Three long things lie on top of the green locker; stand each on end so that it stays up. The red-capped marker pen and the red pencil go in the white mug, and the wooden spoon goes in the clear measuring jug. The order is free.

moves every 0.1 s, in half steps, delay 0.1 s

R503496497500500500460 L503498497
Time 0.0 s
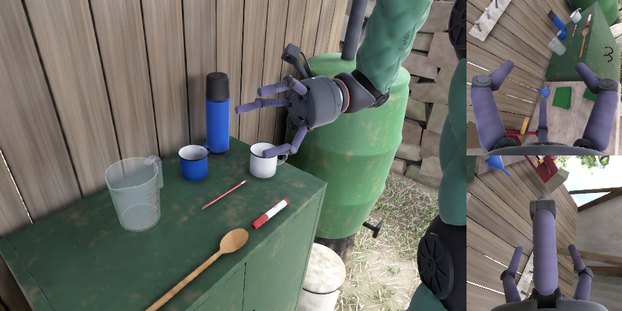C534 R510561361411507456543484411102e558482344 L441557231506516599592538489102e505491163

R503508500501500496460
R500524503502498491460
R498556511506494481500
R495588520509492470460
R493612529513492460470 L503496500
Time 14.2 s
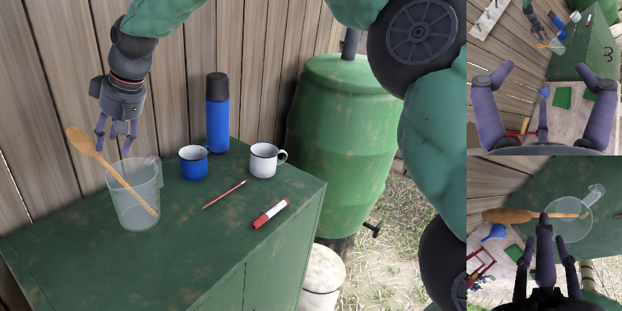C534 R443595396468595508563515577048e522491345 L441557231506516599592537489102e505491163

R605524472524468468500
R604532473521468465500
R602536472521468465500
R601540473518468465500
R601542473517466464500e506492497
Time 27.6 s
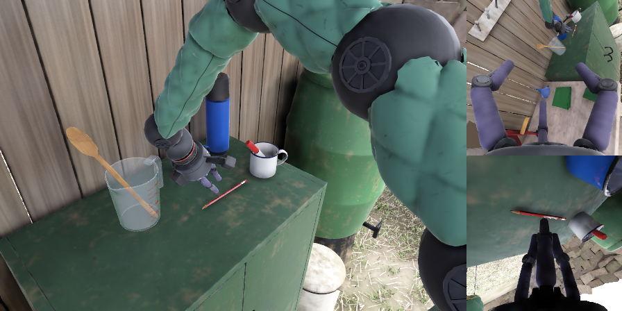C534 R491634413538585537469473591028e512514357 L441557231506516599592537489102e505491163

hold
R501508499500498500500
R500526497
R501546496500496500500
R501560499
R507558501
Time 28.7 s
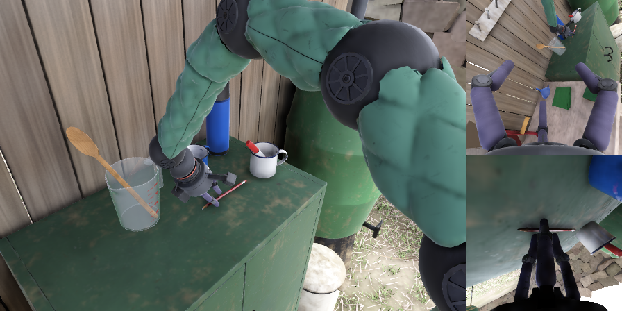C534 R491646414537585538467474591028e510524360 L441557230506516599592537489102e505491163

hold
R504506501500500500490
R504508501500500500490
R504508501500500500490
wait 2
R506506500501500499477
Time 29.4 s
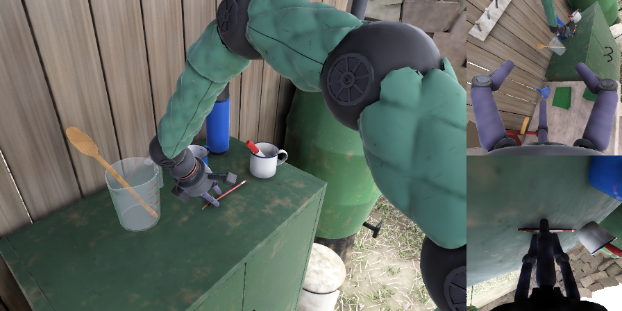C534 R491647414536585538467474591018e510524360 L441557231506516599592537489102e505491163

hold
hold
hold
hold
hold
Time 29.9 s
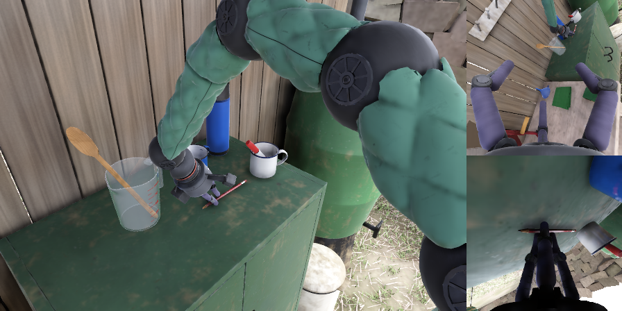C534 R491647414537585538467473591009e510524360 L441557231506516599592537489102e505491163

hold
R506482500
R506464500497502503500
R507438501491506513500
R509420502482510522500
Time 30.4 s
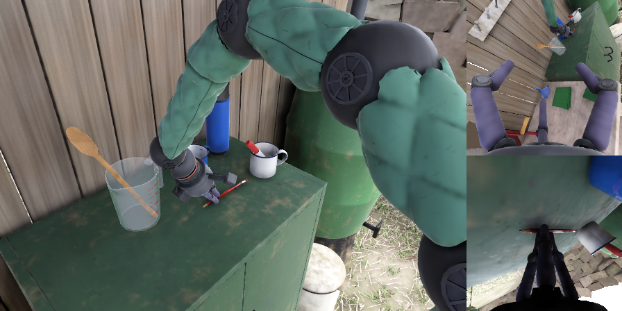C534 R492645414536585538468474591008e512520360 L441557231506516599592537489102e505491163

R516414504476516529500
R519414506472518534500
R522414512473522535500
R523416516475522536500
R528418520477524536500
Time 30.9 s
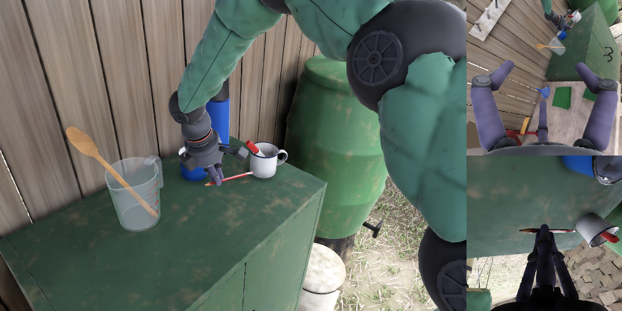C534 R495628416521596519483484597008e524505359 L441557231506516599592537489102e505491163

R532422521479526538500
R536424525482528538500
R539428528484528537500
R542430531489528539500
R545434531493528540500
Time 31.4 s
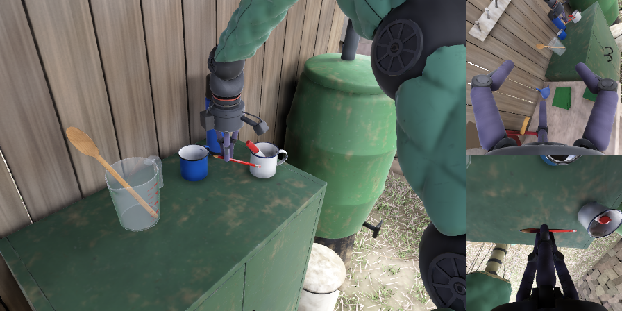C534 R502613421497600504505496600008e537496358 L441557231506516599592537489102e505491163

R548438533497526541500
R550444535499526543500
R550448538502524542500
R550452538502522542500
R551456539503520544500
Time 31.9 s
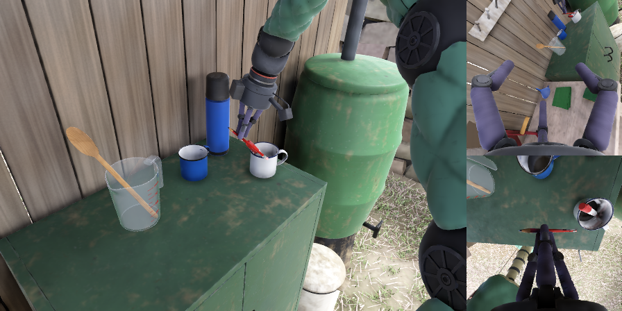C534 R511602428468595505523502597008e548492356 L441557231506516599592537489102e505491163

R553460540505518545500
R554466542506516546500
R554472542507514545500
R547482535506512538500
R536488525504508528500
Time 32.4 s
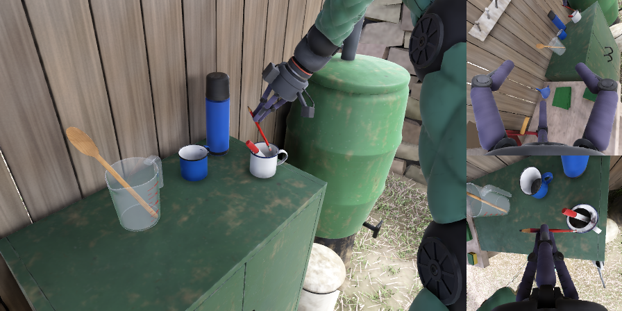C534 R522595437441580513533509594008e557495359 L441557231506516599592537489102e505491163

R522492515503504517500
hold
hold
hold
hold
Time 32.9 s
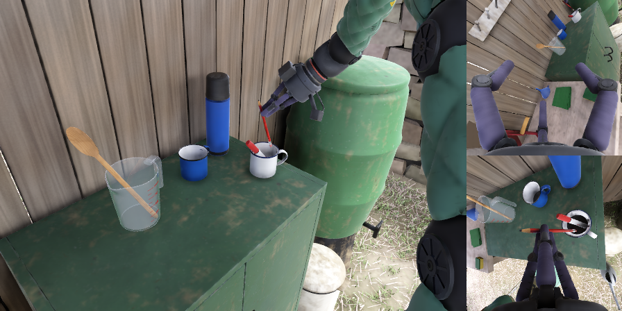C534 R525595440434574516534510593008e559497361 L441557231506516599592537489102e505491163

R504516498
R503540500
R503570500
R503590500
R503594500
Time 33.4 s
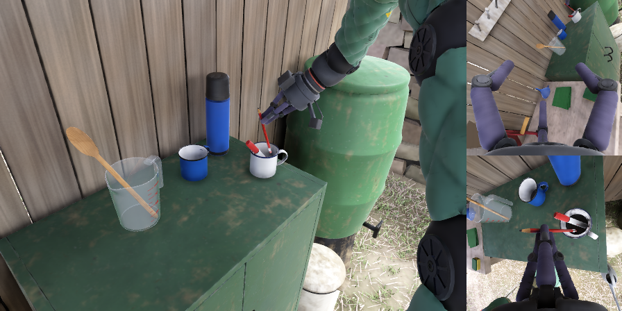C534 R525604440434574516534511593007e559503364 L441557231506516599592537489102e505491163

R503588497
R501564499
R503544497
R503522497
hold
